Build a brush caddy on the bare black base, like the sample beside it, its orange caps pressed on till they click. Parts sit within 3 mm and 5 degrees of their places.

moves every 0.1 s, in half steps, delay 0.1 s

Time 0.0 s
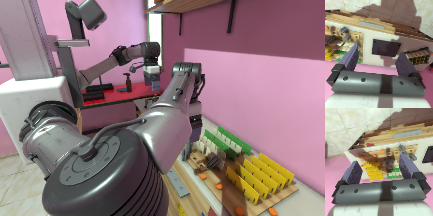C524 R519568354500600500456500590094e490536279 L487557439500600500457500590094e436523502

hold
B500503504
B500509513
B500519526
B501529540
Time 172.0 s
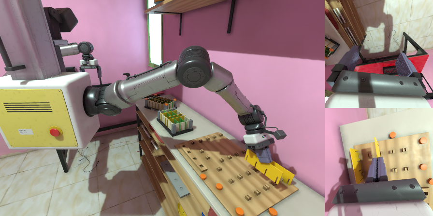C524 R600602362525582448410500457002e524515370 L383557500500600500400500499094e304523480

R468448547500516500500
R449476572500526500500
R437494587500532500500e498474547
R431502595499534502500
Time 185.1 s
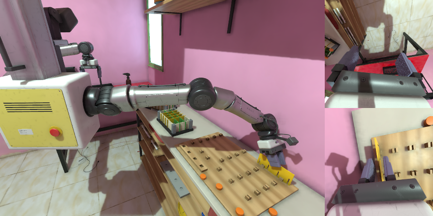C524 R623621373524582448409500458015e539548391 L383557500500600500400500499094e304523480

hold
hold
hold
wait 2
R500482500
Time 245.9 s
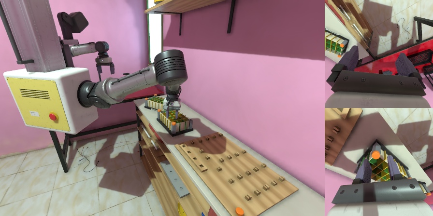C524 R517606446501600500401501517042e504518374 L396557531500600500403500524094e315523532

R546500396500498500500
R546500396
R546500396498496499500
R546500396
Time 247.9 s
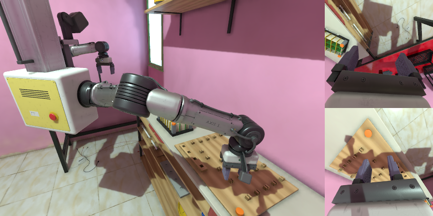C524 R563606342500600500400500509042e485534344 L396557531500600500403500524094e315523532

R519566463
R510578487
R503572499
R502552501
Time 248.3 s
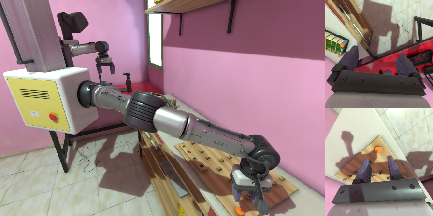C524 R567619332500600500400500507042e491548345 L396556531500600500403500524094e315523532

R502532501
R502514501
hold
hold
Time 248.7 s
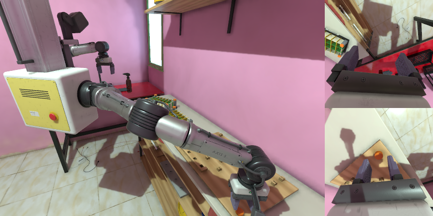C524 R567625332500600500400500507042e492551345 L396557531500600500403500524094e315523532

hold
R500512500
R502528501e509514506
R501540503503498499500e507522505
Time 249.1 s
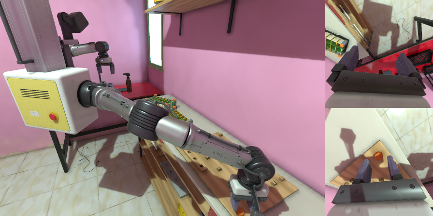C524 R567628332500600500400500507042e492552346 L396557531500600500403500524094e315523532

R499542502e505522504
R500534500500500500500e507520505
R500524500e505514504
R502512501
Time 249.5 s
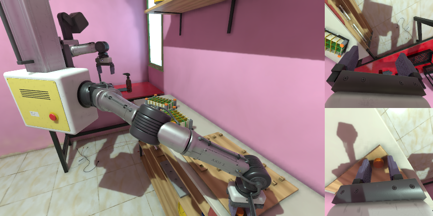C524 R567634332500600501400500507042e493556347 L396556531500600500403500524094e315523532

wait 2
R499500497500500500460
R500500500500500500460
R500500500500500500460
hold
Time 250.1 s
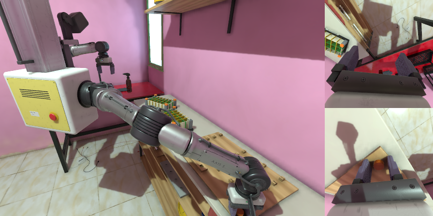C524 R567635332500600500400500507042e494557347 L396557531500600500403500524094e315523532

hold
R500500500500500500466
hold
hold
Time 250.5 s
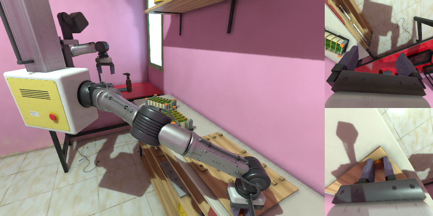C524 R568635332500600500400500507024e494557347 L396557531500600500403500524094e315523532

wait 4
R500480500
R500458500
R501434498
R500416500
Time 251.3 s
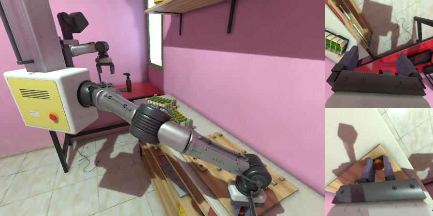C524 R567630332500600500400500507024e492552346 L396556531500600500403500524094e315523532

R500402500
R499400508
R493422538e485438500
R488446573500502500500e483434504
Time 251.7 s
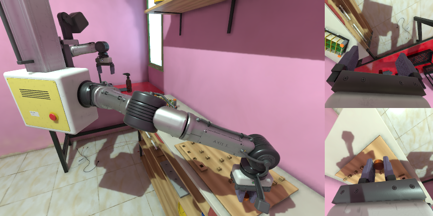C524 R567613332500600500400500507024e490543345 L396557531500600500403500524094e315523532

R483476601502504501500
R480492613502504501500
R480500619502504501500
R481500617500504500500
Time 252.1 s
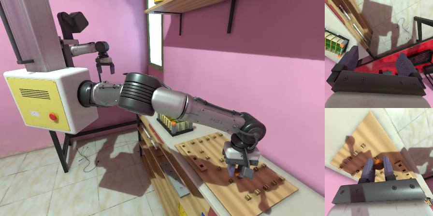C524 R564605354500600500400500509024e487530347 L396557531500600500403500524094e315523532

R481502617500504500500
R481502617502504501500
R481502617502504501500e523476533
R481500617502504501500
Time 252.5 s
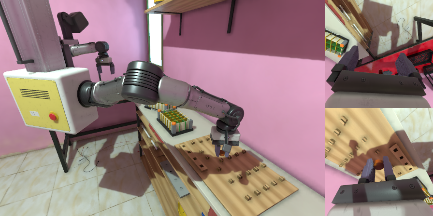C524 R560605378500600500401500512024e490525352 L396557531500600500403500524094e315523532

R481500617500504500500
R481500617500504500500
R481500615500504500500
R481500615502504501500
